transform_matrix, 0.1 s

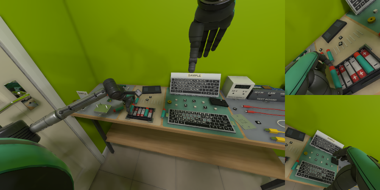R 495 51 338, 0 0 -100, 100 0 0, 96, tips 15 -12 123, 21 106 124, 4 106 125, -13 107 122, -28 104 102. L 505 325 41, -2 0 -100, -98 -21 2, 40, tips 15 -10 124, 15 -85 125, 6 -45 63, -10 -43 56, -22 -42 51. Base. Camera 167 42 449, 69 41 -60, 45 -89 -9
right matrix: 0.000 1.000 0.001 0.495 1.000 0.000 0.000 0.051 0.000 0.001 -1.000 0.338; gripper: 0.096; thumb: 0.015 -0.012 0.123; index: 0.021 0.106 0.124; middle: 0.004 0.106 0.125; ring: -0.013 0.107 0.122; little: -0.028 0.104 0.102
left matrix: 0.207 -0.978 -0.016 0.505 -0.978 -0.207 0.004 0.325 -0.007 0.015 -1.000 0.041; gripper: 0.040; thumb: 0.015 -0.010 0.124; index: 0.015 -0.085 0.125; middle: 0.006 -0.045 0.063; ring: -0.010 -0.043 0.056; little: -0.022 -0.042 0.051
base: 0.000 0.000 0.000

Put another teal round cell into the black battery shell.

right matrix: 0.000 1.000 0.001 0.494 1.000 0.000 0.000 0.051 0.000 0.001 -1.000 0.338
left matrix: 0.208 -0.978 -0.015 0.505 -0.978 -0.208 0.004 0.326 -0.007 0.014 -1.000 0.032; gripper: 0.024; thumb: 0.016 -0.024 0.123; index: 0.016 -0.070 0.124; middle: 0.006 -0.044 0.063
